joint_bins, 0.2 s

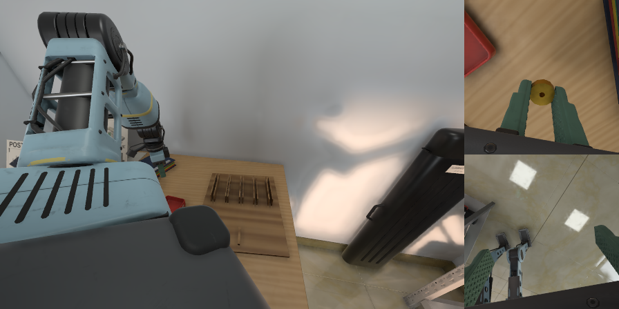R joints 0 131 32 99 125 -83 28, 471 -372 308, 0 0 -100, 0 -100 0, 110. L joints 9 136 -64 100 -3 34 -76, 205 685 100, -1 -1 -100, 12 99 -1, 23. Torso joints 409. Base. Head 56 33. Camera 162 74 536, 47 70 -54, 83 -56 0

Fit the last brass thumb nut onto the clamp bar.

128 128 128 128 128 128 128 255 128 128 128 127 128 128 129 0 128 128 128 128 128 128
